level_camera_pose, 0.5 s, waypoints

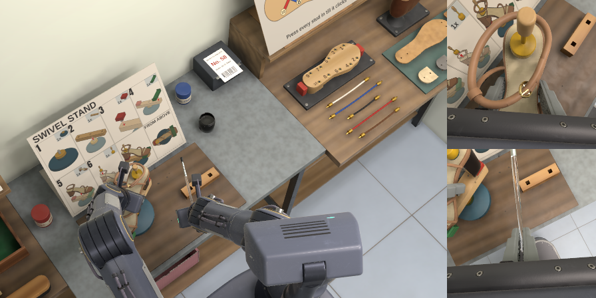R -12 1601 673, -12 91 40, 96 0 28, 4. L -192 1663 750, 17 86 47, 94 0 -35, 51. Base. Camera 2590, 4 88 48, 100 -4 0
R497900418488591540596500528004 L452916437517586547594500465051 B500500500

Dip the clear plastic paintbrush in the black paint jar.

R505905427488596525581495558000 L452916437518587547594500465033
